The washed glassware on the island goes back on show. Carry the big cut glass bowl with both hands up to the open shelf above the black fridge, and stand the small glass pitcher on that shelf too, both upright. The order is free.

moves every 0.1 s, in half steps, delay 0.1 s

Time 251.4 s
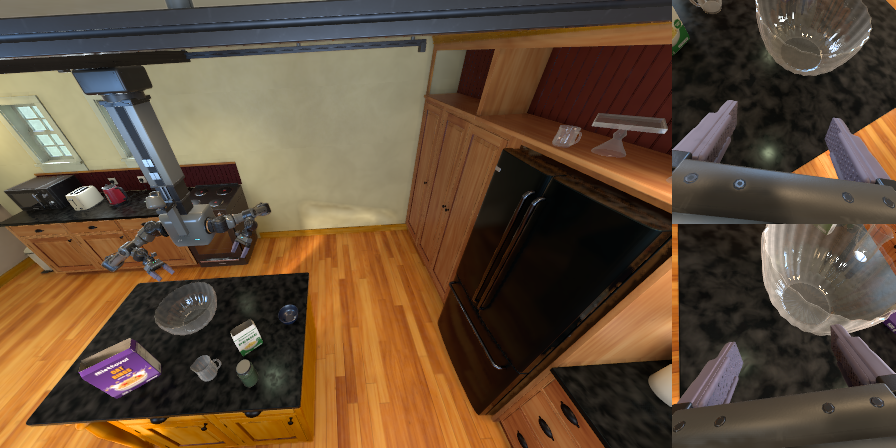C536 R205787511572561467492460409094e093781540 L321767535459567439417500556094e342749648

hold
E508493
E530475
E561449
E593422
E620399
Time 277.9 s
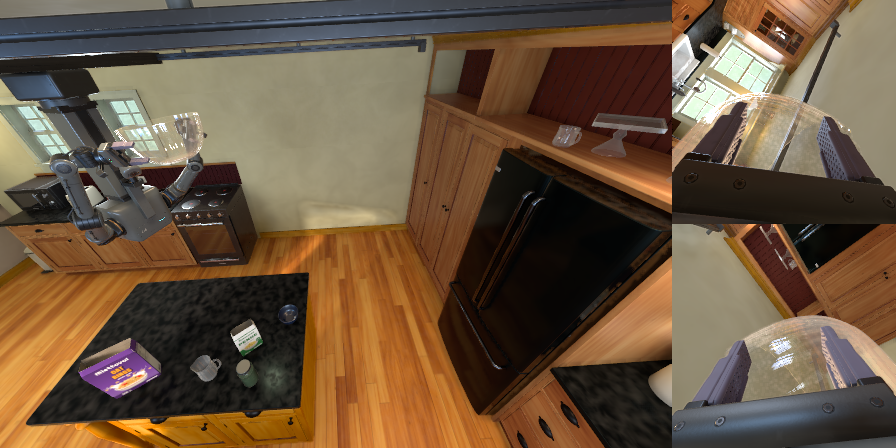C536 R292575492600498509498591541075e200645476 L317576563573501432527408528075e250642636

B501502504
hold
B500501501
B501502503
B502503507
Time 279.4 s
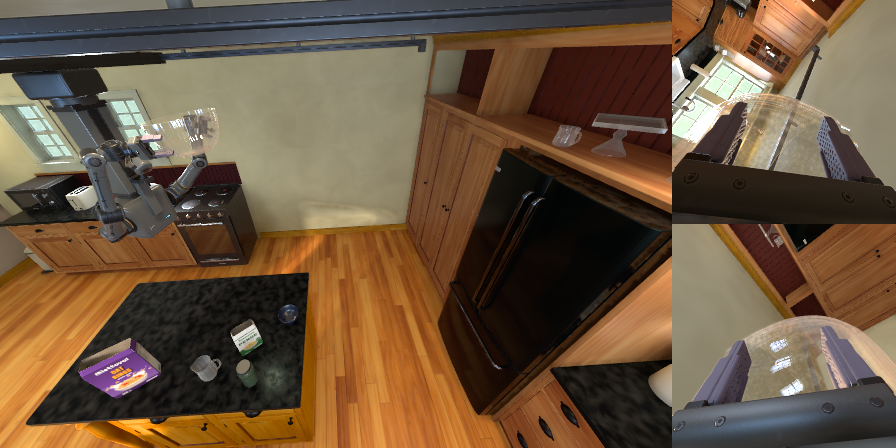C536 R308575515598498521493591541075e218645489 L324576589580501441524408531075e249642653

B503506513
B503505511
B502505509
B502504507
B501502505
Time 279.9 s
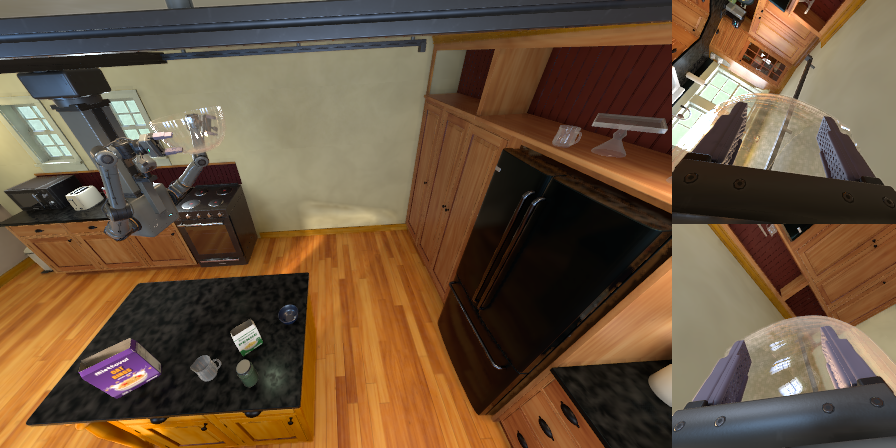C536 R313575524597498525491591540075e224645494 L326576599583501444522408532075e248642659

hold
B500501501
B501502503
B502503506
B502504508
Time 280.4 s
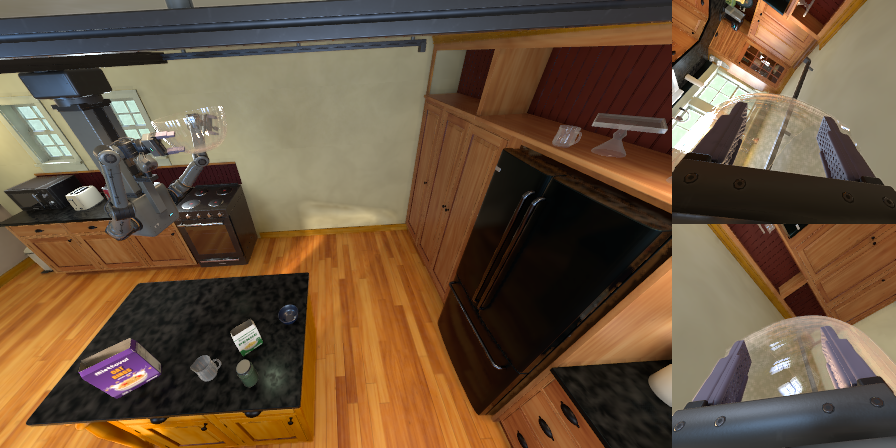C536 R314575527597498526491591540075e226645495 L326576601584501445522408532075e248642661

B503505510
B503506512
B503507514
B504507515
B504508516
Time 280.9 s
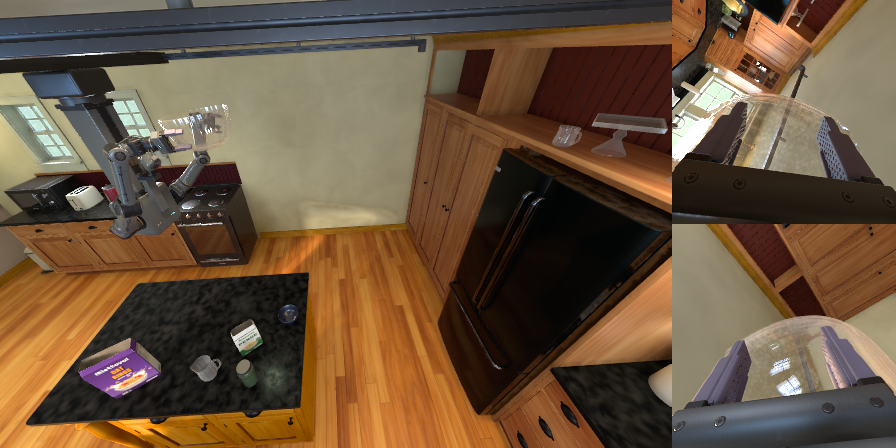C536 R319575537595498531489591540075e233645501 L328576612586501449520408533075e247642668

B504508517
B504508517
B504508516
B504508515
B504507513
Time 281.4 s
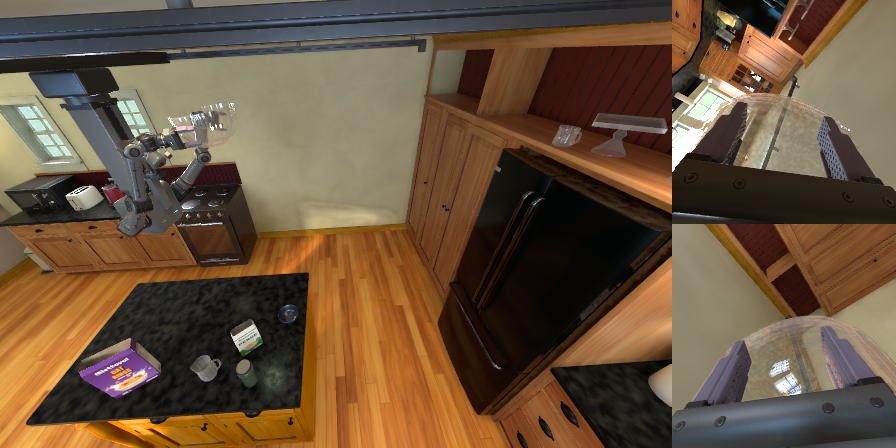C536 R325575551593498536487591539075e241645510 L329576626589501455518408534075e244642677

B503506512
B502505510
B502504508
B502502506
B501501504
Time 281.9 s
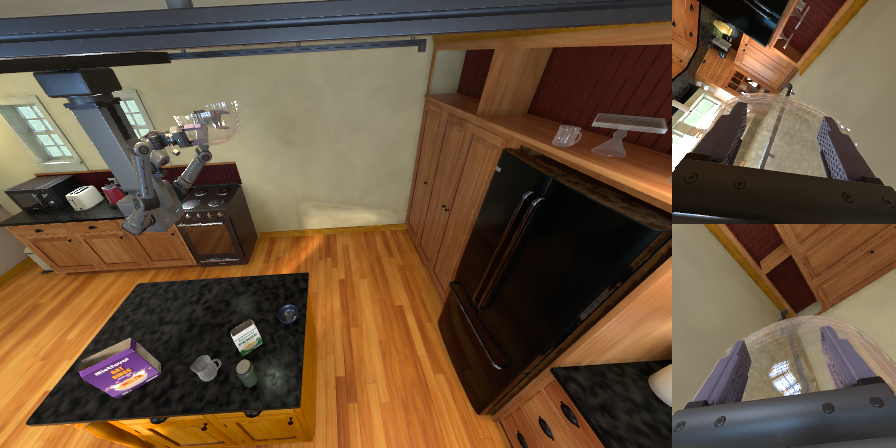C536 R328575559592498540485591538075e245645515 L329576634591501458517408535075e243642682

hold
B501502504
B502504508
B503506512
B504507513
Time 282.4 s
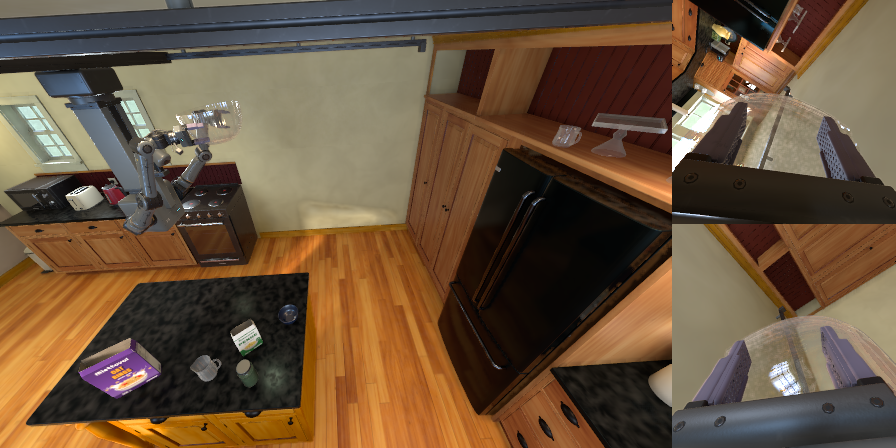C536 R330575564591498542484591538075e248645518 L329576640592501460516408535075e242642685

B504507513
B502505510
B501503505
hold
hold
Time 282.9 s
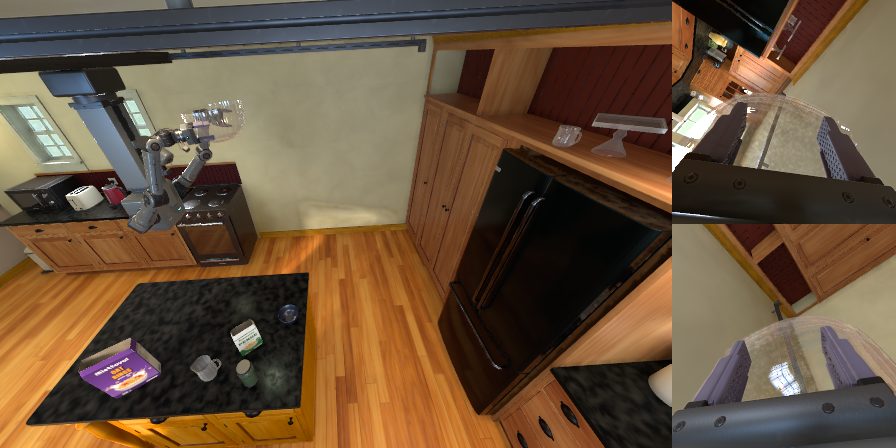C536 R332575571589498545483591538075e252645523 L329576647593501463515408536075e240642690

hold
hold
hold
B504500500
B515500500
B529500500
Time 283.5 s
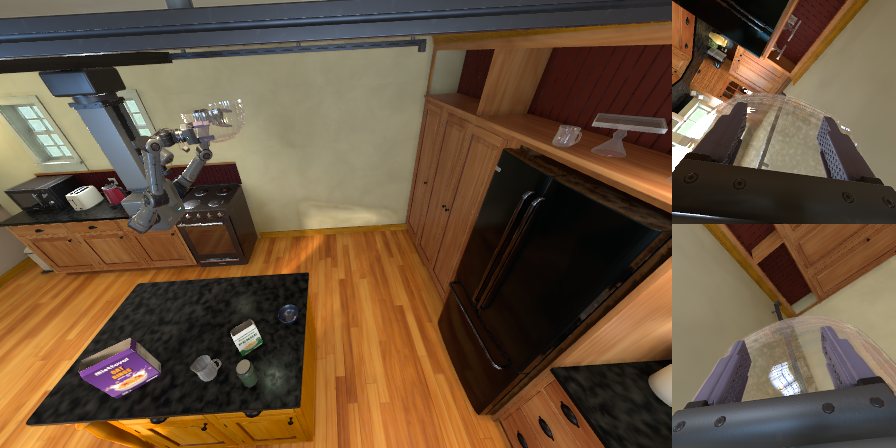C536 R333575571589498545483591538075e254645523 L330576646593501463515408536075e243642690

L498480466492510494500 B542500501
B552500501
L496482466 B557500501
B558500501
B556500501
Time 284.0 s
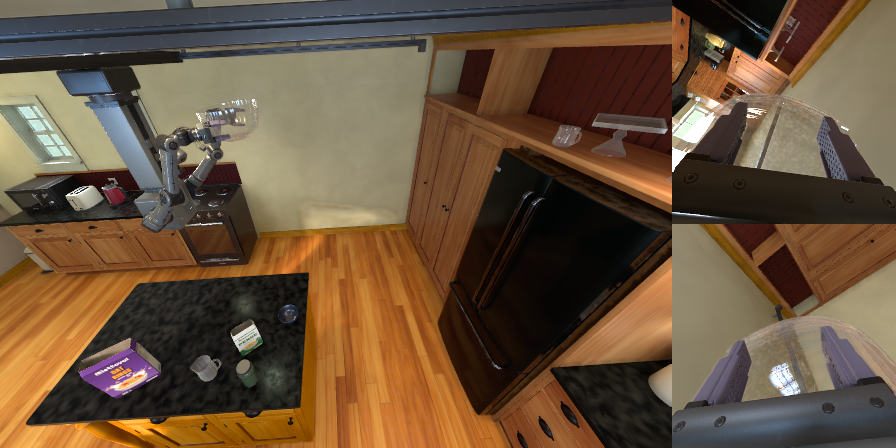C536 R359575573589498545483591537075e283645524 L356576648593500463515408536075e271642691

B550500500
R492492535 B541500500
B528500500
B514500501
B507500500
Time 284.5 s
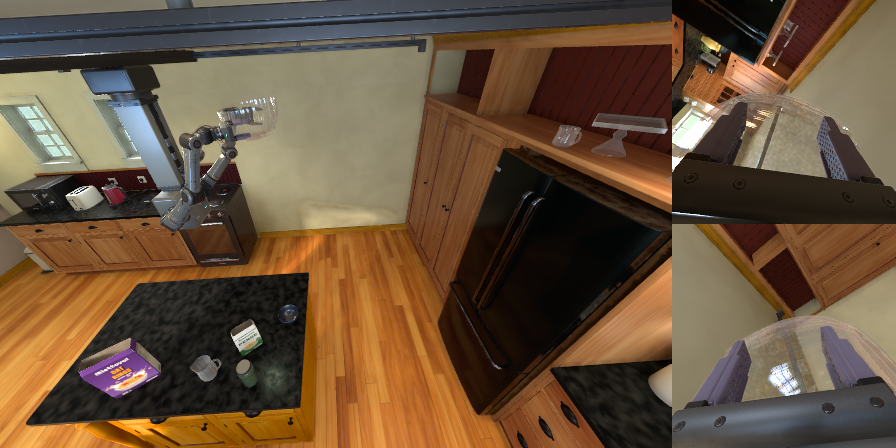C536 R383575574589498545483591537075e303645525 L379576650593501463515408536075e291642692

B513500500
B528500500
B542500500
B552500500
B557500500
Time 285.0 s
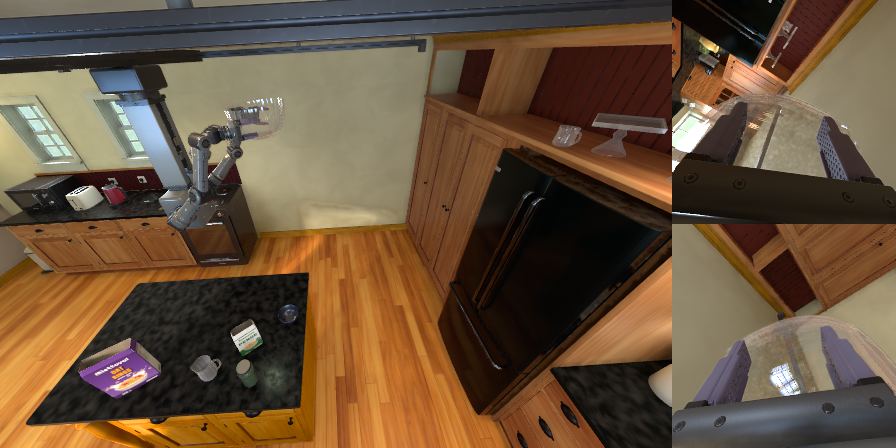C536 R396575575589498545483591538075e320645526 L393576650593500463515408536075e307643693

B559500499
B556500499
B549500500
B538500500
B525500500
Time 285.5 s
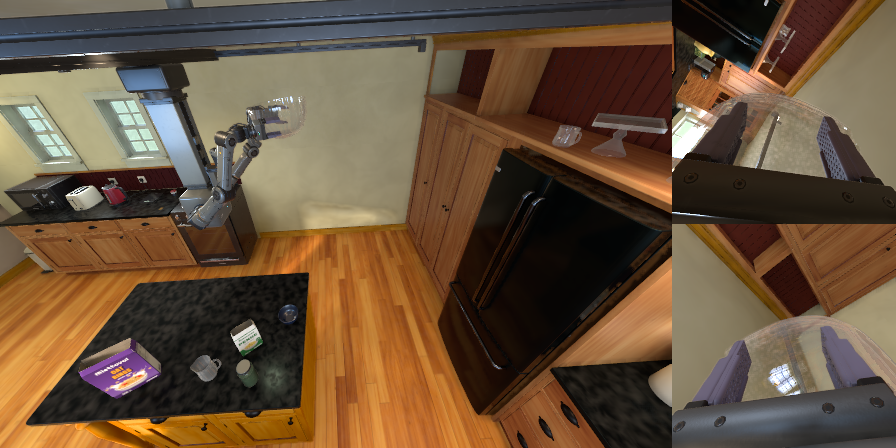C536 R427575576589498545483591537075e348645527 L423576651593501463515408536075e336642695

B512500500
B507500500
B516500500
B531500500
B545500500
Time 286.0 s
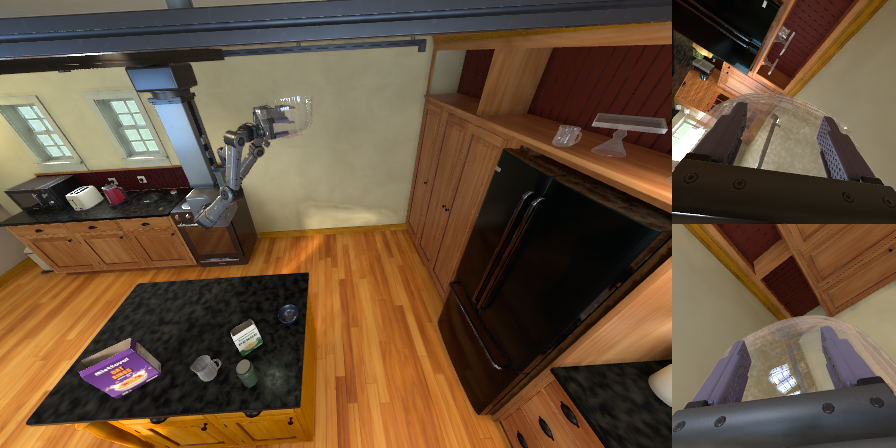C536 R438575577589498545483591538075e358645528 L435576652593500463515408536075e346643695

B554500501
B558500501
B559500500
B556500500
B548500500
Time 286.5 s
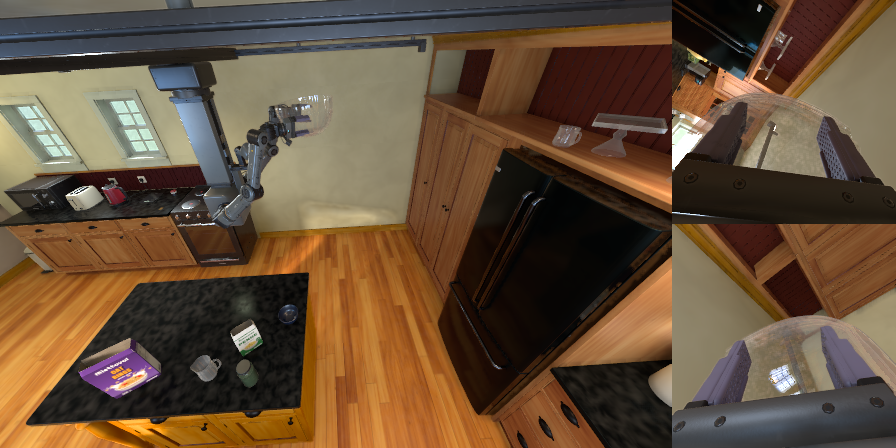C536 R466575578589498545483591537075e389645530 L463576654593500463515408536075e377642697

B537500501
B524500501
B510500500
B507500500
B517500500
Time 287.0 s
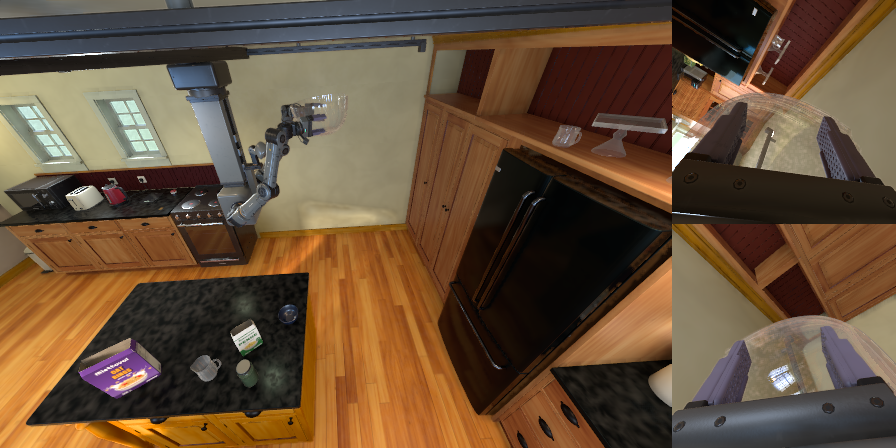C536 R481575579589498545483591537075e402645530 L478576655593501463515408536075e390642697

B533500500
B546500500
B554500501
B558500501
B559500500
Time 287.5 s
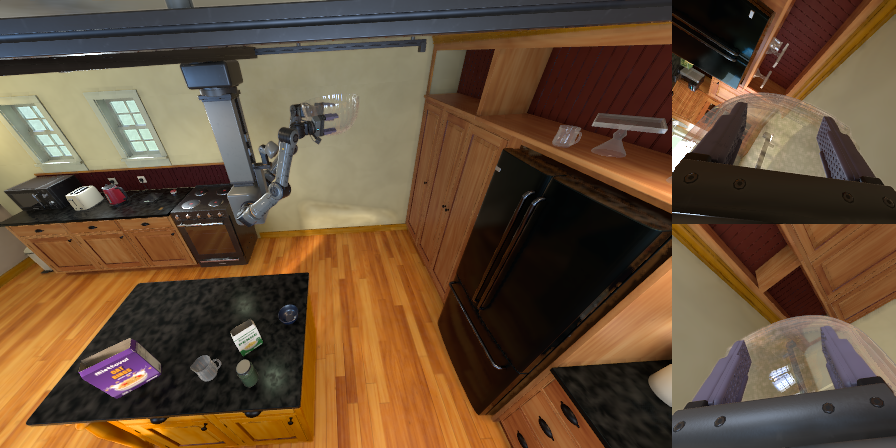C536 R503575581589498545483591538075e427645532 L500576656593500463515408536075e414642699

B555500500
B547500501
B536500501
B523500500
B509500500
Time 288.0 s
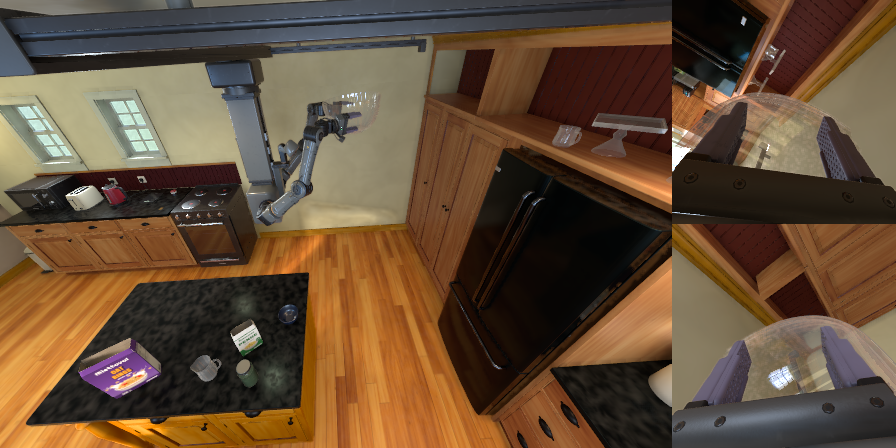C536 R531575582589498545483591537075e451645533 L527576658593500463515408536075e438642700

B507500500
B518500500
B534500500
B546500500
B554500500
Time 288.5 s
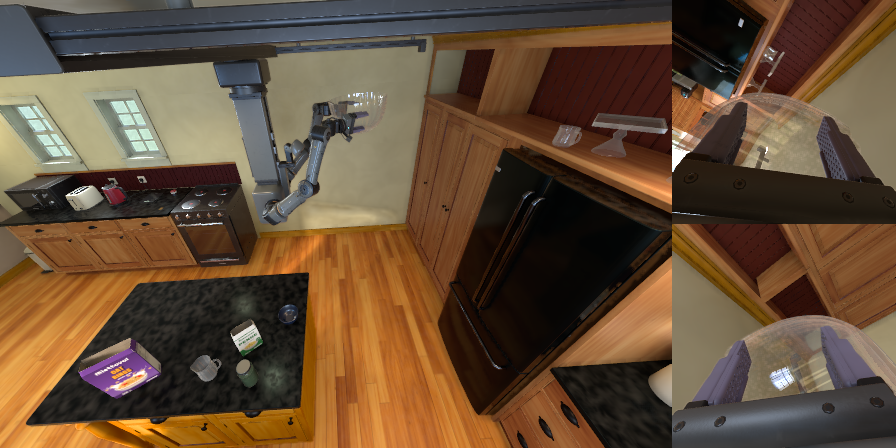C536 R541575583589498546483591538075e464645534 L537576658593500463515408536075e451643701

B559500499
B559500499
B555500500
B547500500
B537500500
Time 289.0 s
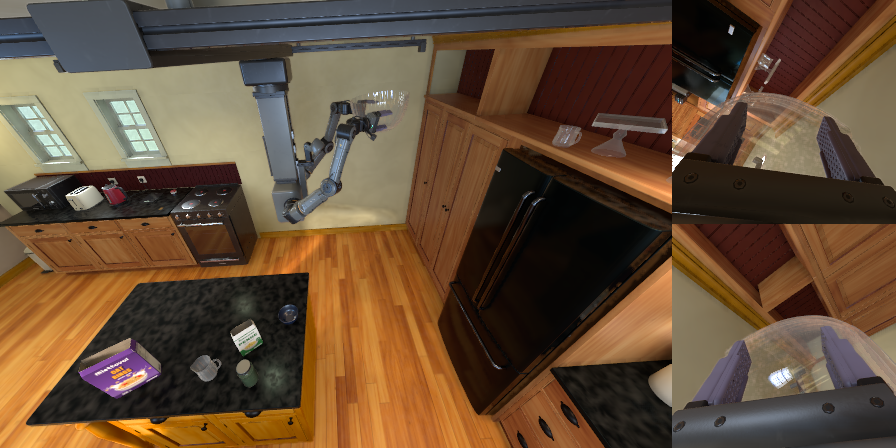C536 R572575584589498545483591537075e495645535 L569576660593501463515408536075e482642702

B524500500
B510500500
B507500500
B517500500
B532500500
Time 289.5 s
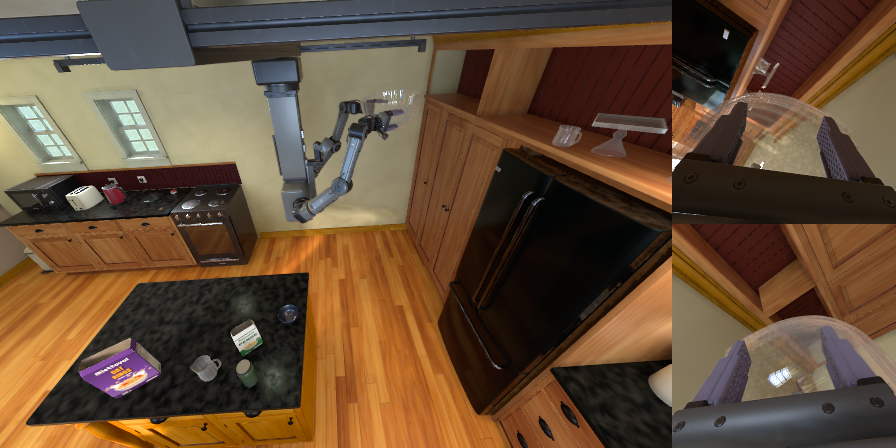C536 R583575585589498545483591537075e504645536 L579576660593501463515408536075e492642703

B545500500
B554500500
B560500500
B560500500
B556500500
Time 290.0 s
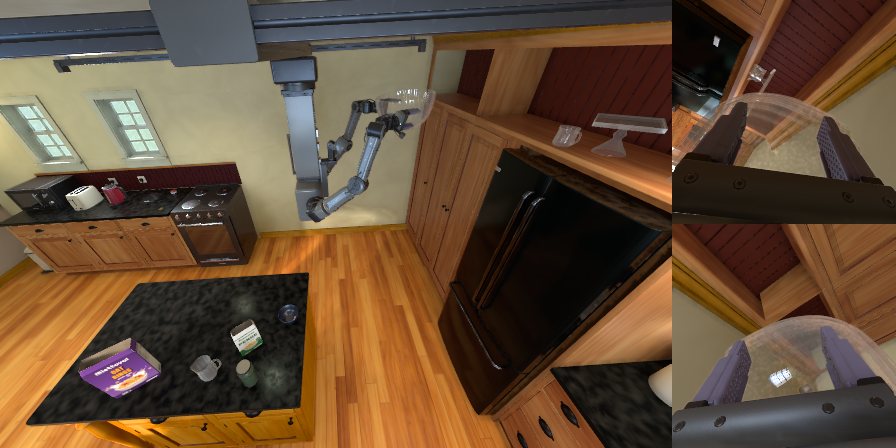C536 R610575586589498545483591537075e534645537 L607576662593500463515408536075e521642704

B549500500
B539500500
B527500500
B513500501
hold
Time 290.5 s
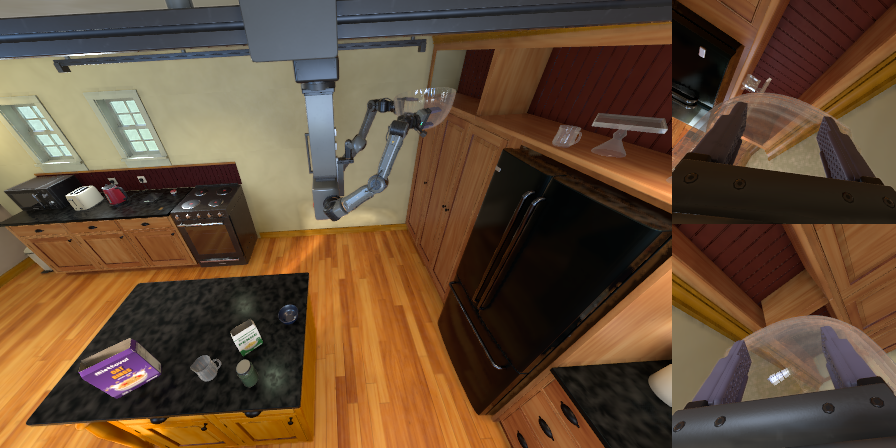C536 R633575587589498545483591537075e553645538 L629576663593500463515408536075e540642705

hold
hold
hold
hold
B502500500
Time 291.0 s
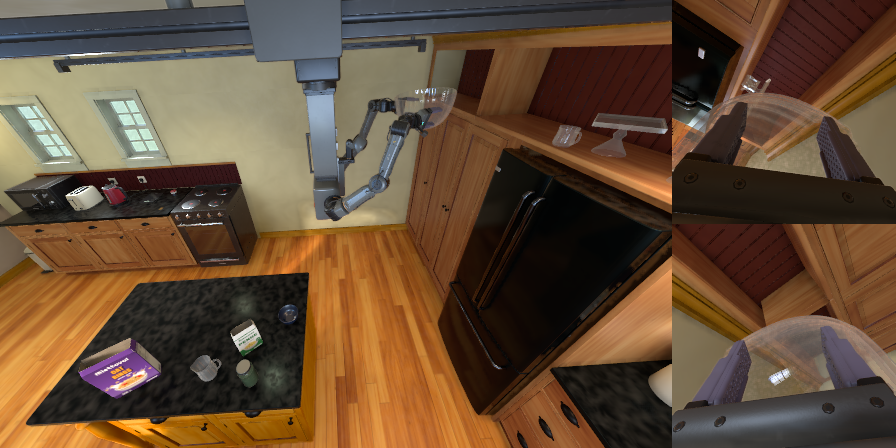C536 R632575588589498546483591537075e552645538 L629576663593501463515408536075e540642706

B511500500
B526500500
B540500500
B550500500
B555500500
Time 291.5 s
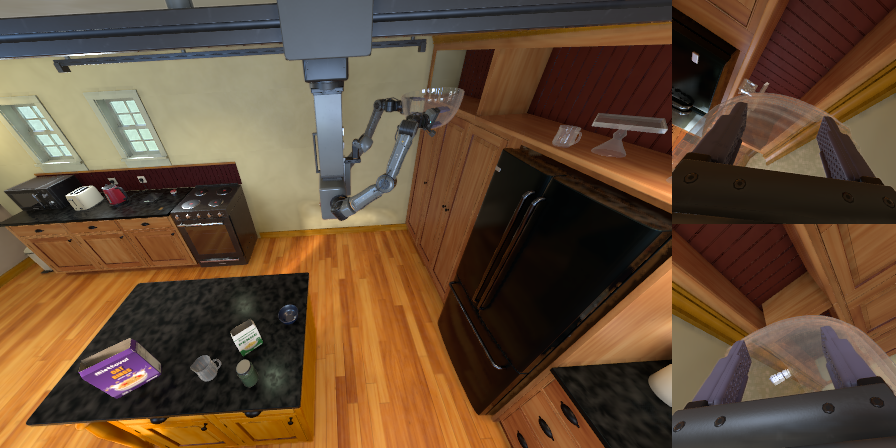C536 R648575588589498546483591538075e568645539 L644576664593500463515408536075e556643706

B554500500
B547500500
B535500500
B520500500
B509500500
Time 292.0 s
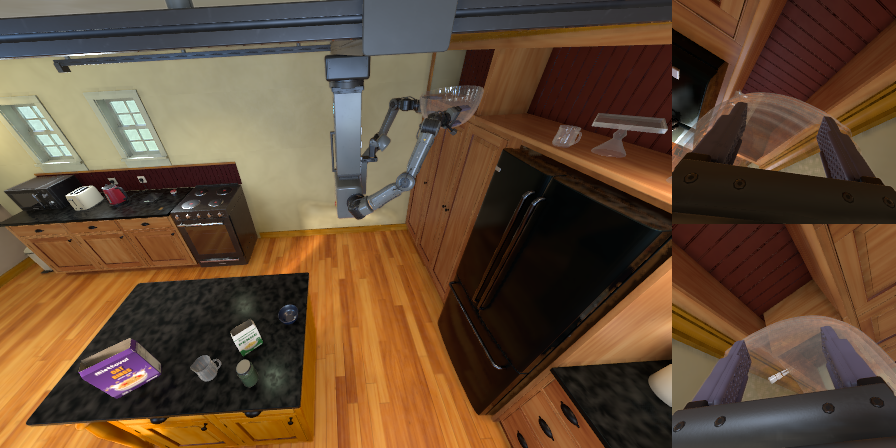C536 R671575590589498546483591537075e591645541 L667576665593501463515408536075e578642708

B511500500
B525500500
B540500500
B551500500
B555500500
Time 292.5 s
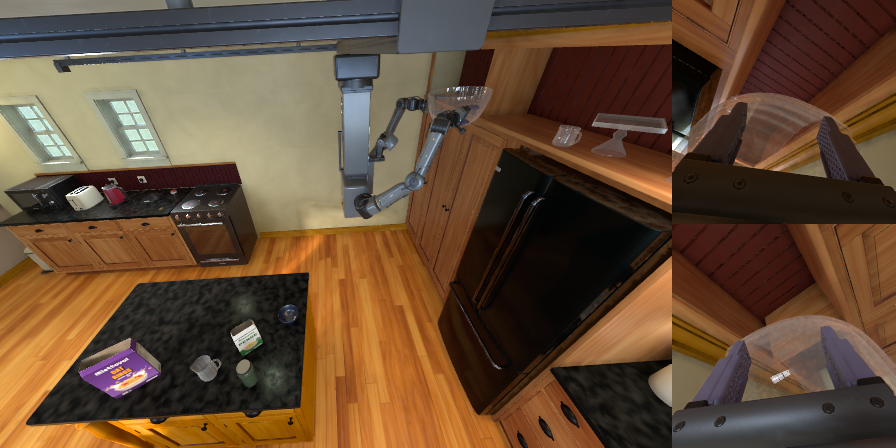C536 R687575591589498546483591538075e607645541 L683576666593500463515408536075e595643709

B554500500
B547500500
B536500500
B521500500
B509500500
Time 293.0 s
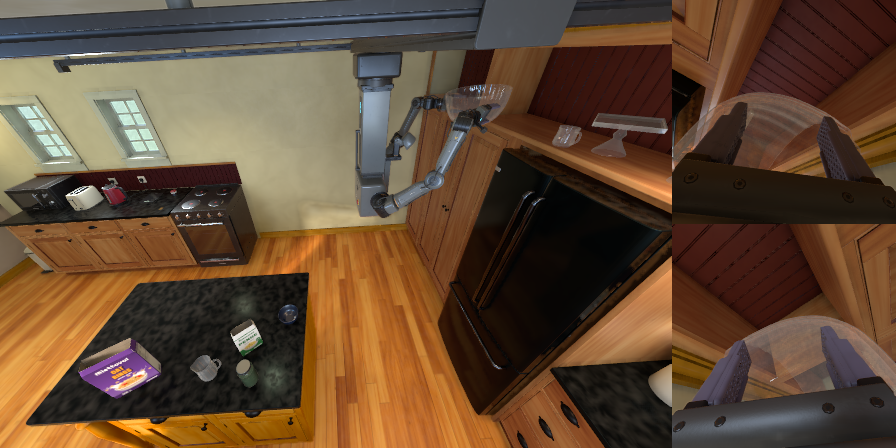C536 R710575592589498546483591537075e630645543 L707576667593500463515408536075e617642710

B511500500
B524500500
B540500500
B551500500
B555500500
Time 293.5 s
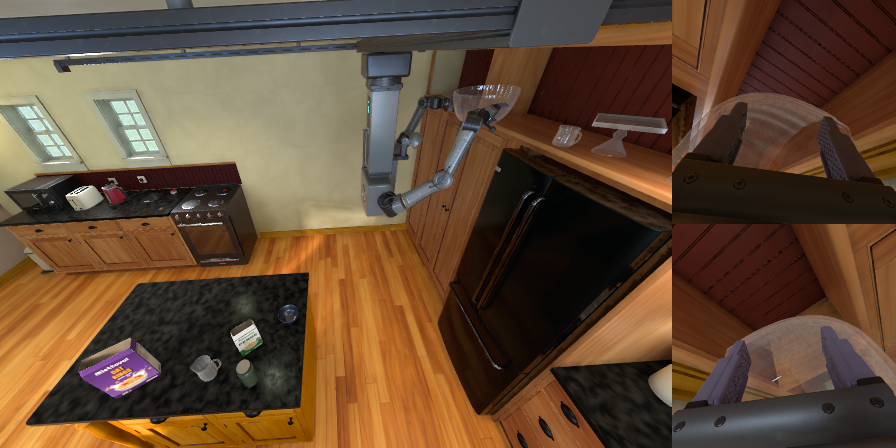C536 R726575593589498546483591538075e646645544 L722576668593500463515408536075e634643711

B554500500
B547500500
B535500500
B520500500
hold
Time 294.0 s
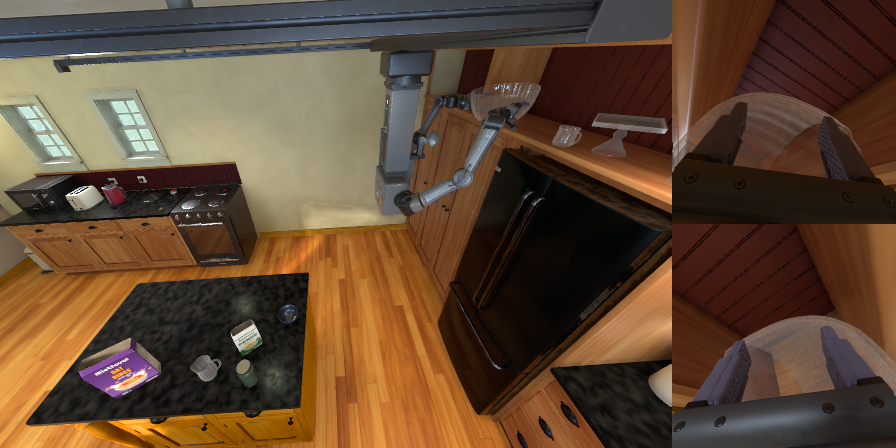C536 R749575594589498546483591537075e669645545 L745576669593500463515408536075e656642712

hold
B500500500
R496492536 L500480463
R504494534 L508482461
R515496531 L517484457
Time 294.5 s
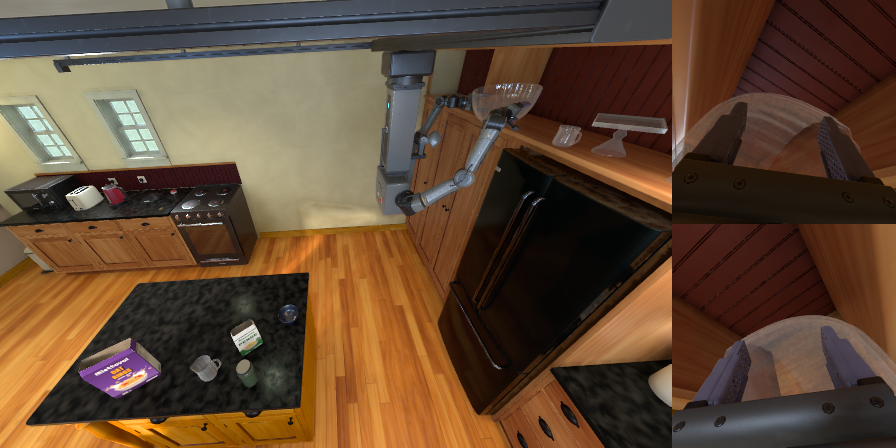C536 R750575594589498545483591538075e669645545 L746576669593501463515408536075e656642711

R526496531 L529486456
R535498529 L541488454
R545500527 L550490450
R549502526 L552490449
R547502528 L550490450
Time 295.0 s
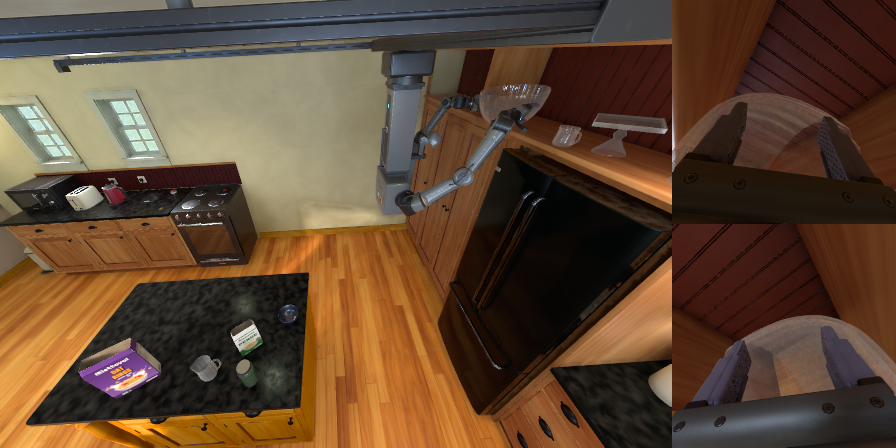C536 R764577591589498546482591537075e669644548 L761579666593501463515408536075e658640703

R540500532 L542488451
R532498534 L537486455
R527498537 L531484458
R522498540 L527486459
R520500543 L526488459
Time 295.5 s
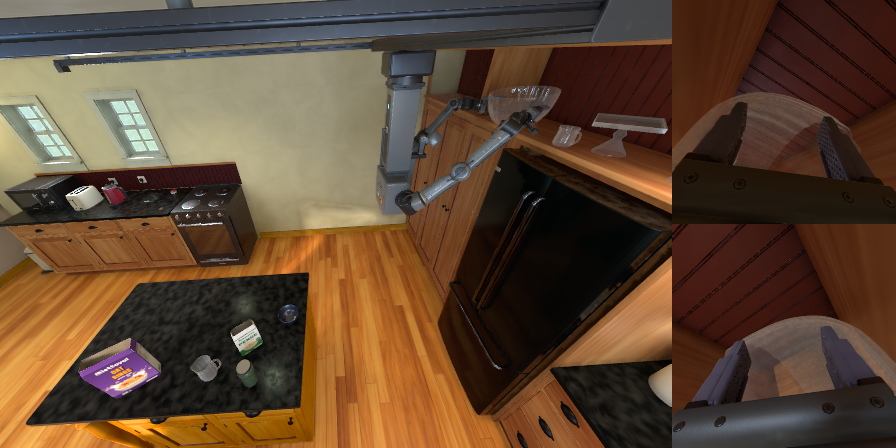C536 R774579590589498545483591537075e666638554 L770580665593500463515408536075e656635691

R516502542e489498533 L521492458e517526486
R512502542e495508530 L519488459e521538495
R508504545e500516525 L516492461e515534486
R506504544 L513492458
R502508543 L509496459
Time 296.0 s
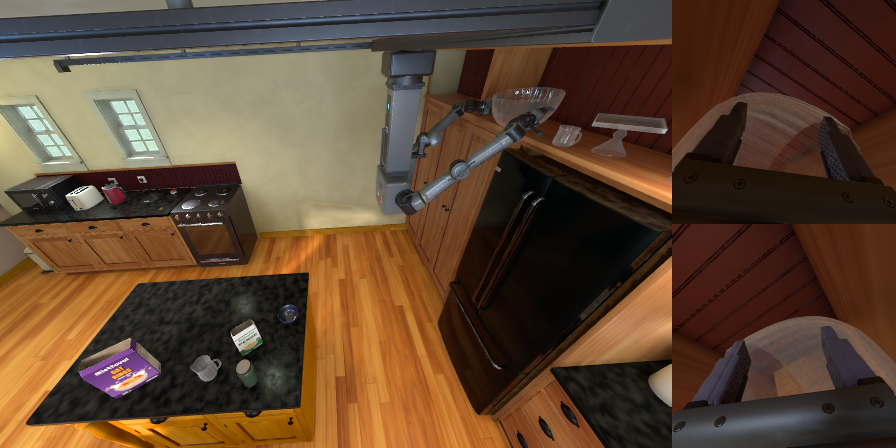C536 R781583590589498545483591538075e667639557 L777584665593501464515408537075e659639691

R497508542 L505494460
R495510542 L501496461
R493510543 L499496461
R493510541 L497496462
R492510539 L497498462
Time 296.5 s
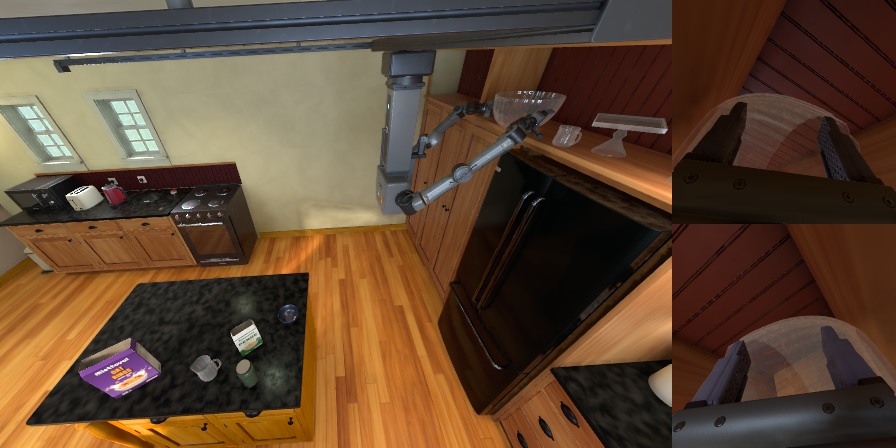C536 R782585590589497545484591539076e672645555 L778586665593499463514408537076e663643693

R493512541 L497498462
hold
L498496464
hold
hold
Re478478521 Le492494481
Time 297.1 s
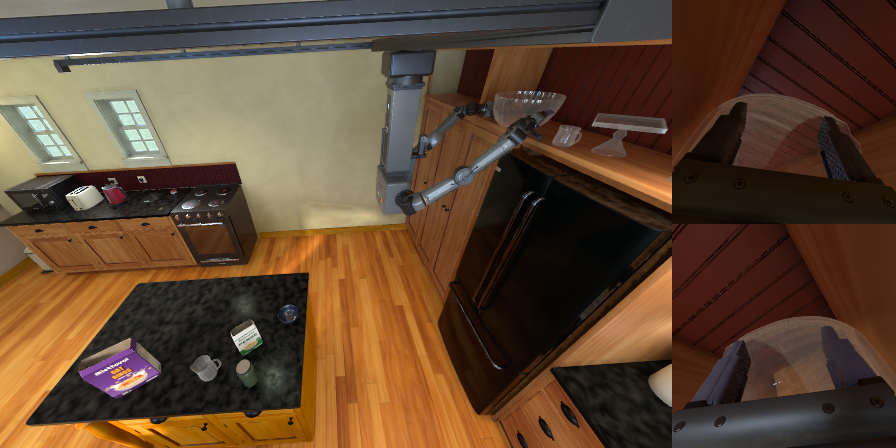C536 R782586591589496545484590540076e673647554 L779587665593498463513408538076e665645694

R493504532e478478521 L495494468
R492504527e489486513 L494494473
R494504518e493488506 L496494484
R495502505e488486503 L497494495e505506503
R495502495e487486499 L495494505
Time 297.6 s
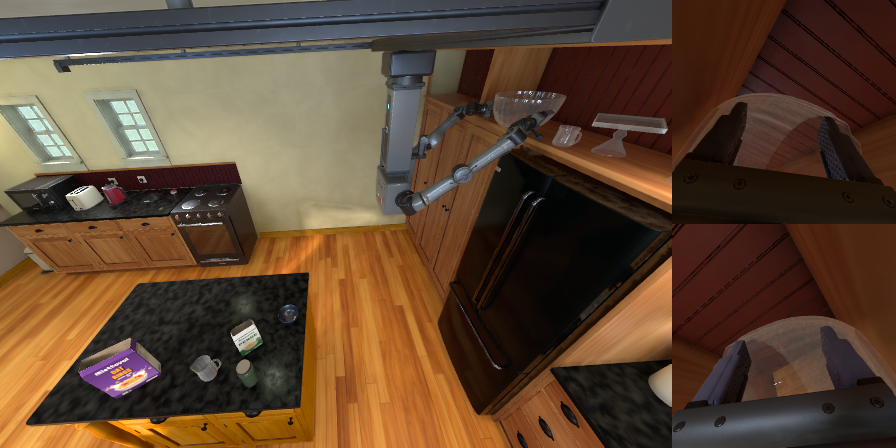C536 R782585591588496547483591539075e670644556 L778587665592498462514408538074e664645693

R497502486e488488492 L497494515
R500500484e494494491 L501498520e500502510
R499500488e501502494 L501500514e506508507
R501500494e501502496 L502500508e503504503
Re500500498 Le500500502
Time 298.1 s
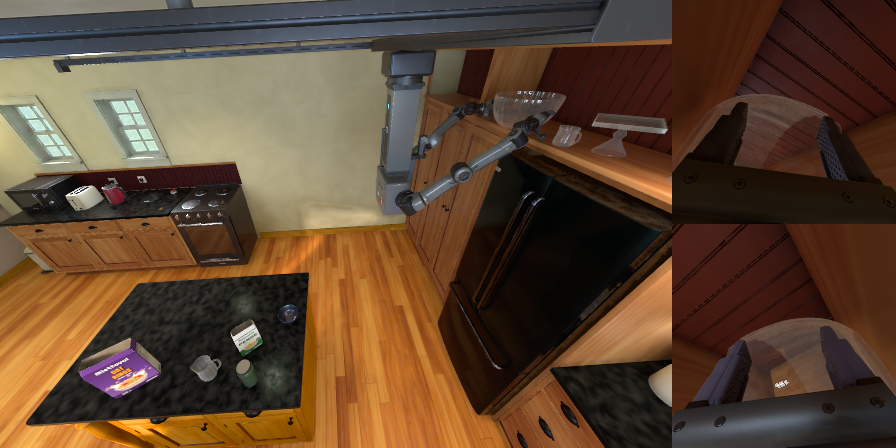C536 R782585588587497549482591537074e669643554 L778586668591497460514409538074e664645695

hold
hold
R495500495e507510496 L494498501
R488498492e515520493 L489496505
R479496490e524532488 L481494506
